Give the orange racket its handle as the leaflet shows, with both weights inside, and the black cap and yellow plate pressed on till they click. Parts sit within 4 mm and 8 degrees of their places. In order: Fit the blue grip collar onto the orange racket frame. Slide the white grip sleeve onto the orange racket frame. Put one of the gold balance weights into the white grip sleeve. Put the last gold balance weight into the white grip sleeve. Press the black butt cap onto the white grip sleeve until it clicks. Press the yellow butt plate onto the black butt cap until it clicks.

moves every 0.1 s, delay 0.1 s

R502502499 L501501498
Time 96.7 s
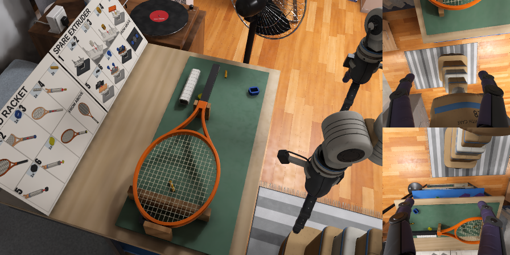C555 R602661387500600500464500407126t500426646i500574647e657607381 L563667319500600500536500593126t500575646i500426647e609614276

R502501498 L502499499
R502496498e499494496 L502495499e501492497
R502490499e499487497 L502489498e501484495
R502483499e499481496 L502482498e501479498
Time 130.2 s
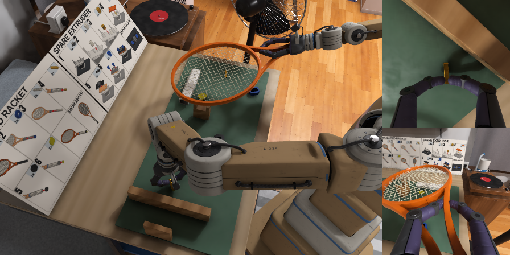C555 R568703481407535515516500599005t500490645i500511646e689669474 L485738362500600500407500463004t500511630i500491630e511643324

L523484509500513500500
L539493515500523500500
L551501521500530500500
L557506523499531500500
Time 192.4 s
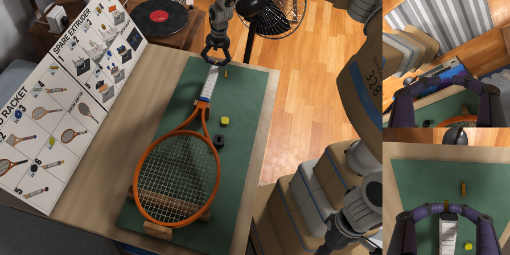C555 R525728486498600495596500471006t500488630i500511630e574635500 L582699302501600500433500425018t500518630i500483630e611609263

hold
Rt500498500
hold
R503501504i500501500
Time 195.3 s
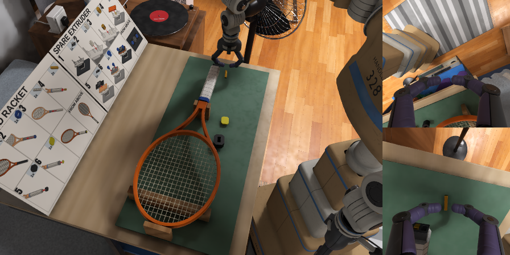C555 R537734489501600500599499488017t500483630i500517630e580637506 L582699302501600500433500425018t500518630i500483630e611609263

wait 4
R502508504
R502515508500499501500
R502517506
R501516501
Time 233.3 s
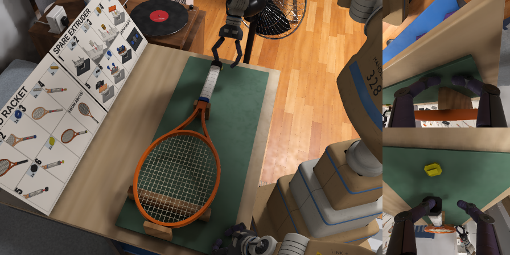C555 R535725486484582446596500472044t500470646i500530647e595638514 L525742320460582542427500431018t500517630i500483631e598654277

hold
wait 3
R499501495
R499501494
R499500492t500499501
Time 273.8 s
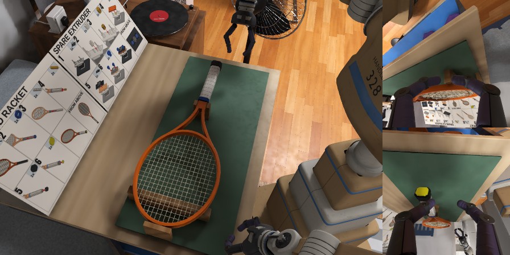C555 R546713490485582445596499472044t500470646i500530647e608635520 L532723317460582542428500431018t500518630i500483631e604641265

hold
hold
hold
hold
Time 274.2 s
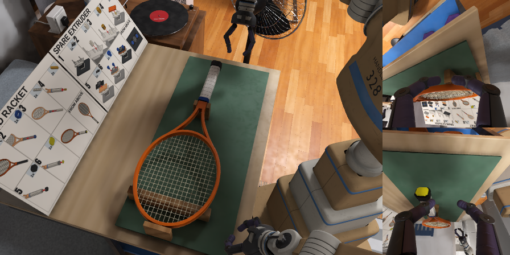C555 R546713490485582445596499472044t500470646i500530647e608635520 L532724317460582542428500431018t500518630i500483631e604641264

hold
hold
hold
hold
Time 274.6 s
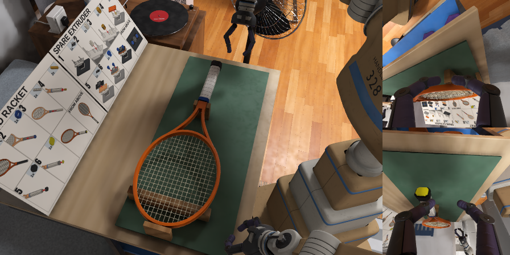C555 R546713490485582445596499472044t500470646i500530647e608635520 L532724317460582542428500431018t500518630i500483631e604641264

done
